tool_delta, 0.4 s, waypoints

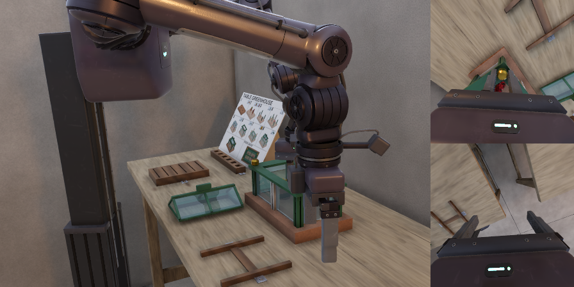R 144 318 577, 0 100 0, 0 0 -100, 110. L 192 398 985, 0 100 0, -94 0 35, 25. Base. Camera 1391, -2 27 96, 100 7 0

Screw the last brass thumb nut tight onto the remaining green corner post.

R501500500500500500500 L500500499501500555515 B500500500
